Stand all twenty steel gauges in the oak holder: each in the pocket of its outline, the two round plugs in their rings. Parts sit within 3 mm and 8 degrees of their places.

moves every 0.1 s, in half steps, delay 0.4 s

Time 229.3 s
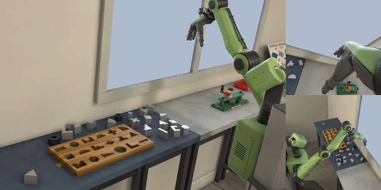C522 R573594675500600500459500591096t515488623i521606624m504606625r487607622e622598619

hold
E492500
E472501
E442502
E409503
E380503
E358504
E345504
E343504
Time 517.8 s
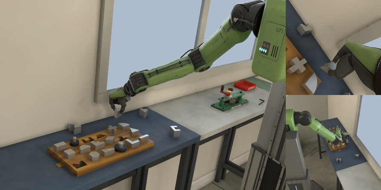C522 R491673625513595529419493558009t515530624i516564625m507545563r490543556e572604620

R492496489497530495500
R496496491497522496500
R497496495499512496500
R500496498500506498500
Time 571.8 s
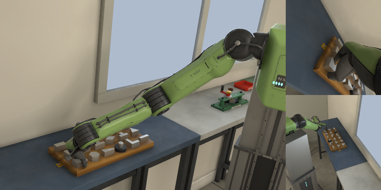C522 R465687535528591532430497572019t515524624i515570625m507544569r490542560e527623543

R500498500r500500501
R501486498502500501500m499500502
R501470498504500502500
R502456501506500501500m500500501
R502450501506500501500
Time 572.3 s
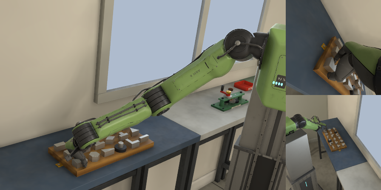C522 R465687535528591531430497572019t515523624i515571625m507544573r490540565e527623543

R503466499504500500500
R500486500
hold
R500500500
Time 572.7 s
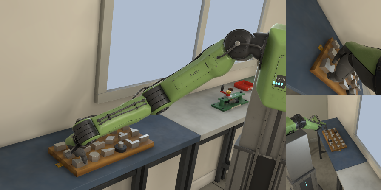C522 R465680535528590534430494571019t515523624i515571625m506544574r490540566e526621546

hold
hold
R503484499502500501500t500491500i500508500
R503468499504500500500t500485500i500515500
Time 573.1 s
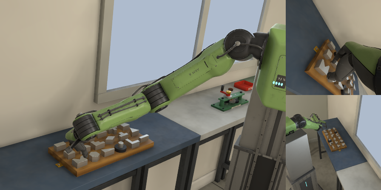C522 R465677535528589536430493571019t515523624i515571625m507544574r490540566e526621546

R507454499506494502500
R513450499508486506500
R520456500506478511500
R522466501503472519500
R523468501501470522500
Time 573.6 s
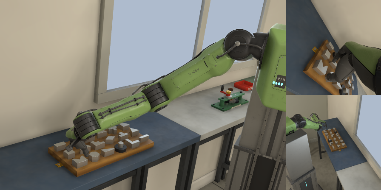C522 R465673535527589537430492571034t515513624i515581626m507544574r490540566e525620548

R526464500501472524500
R529462499499474523500
R530466500497476523500
R526472500497482518500
